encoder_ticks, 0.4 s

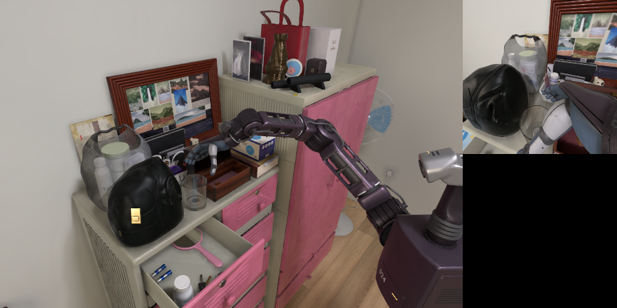R joints 138 41 -122 71 -81 61 -93, 633 -251 1245, 41 48 -78, 70 -71 -7, 81, tips 13 -17 99, 18 96 100, 3 96 102, -11 97 99, -24 94 81. Torso joints 619. Camera 561 464 1688, -3 -87 -49, -100 3 1
3623,2518,658,2856,1126,2740,989,81,13,-17,99,18,96,100,3,96,102,-11,97,99,-24,94,81,619

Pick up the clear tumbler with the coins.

3624,2515,656,2851,1130,2741,985,81,13,-18,99,18,96,100,3,96,101,-11,97,98,-24,94,81,612
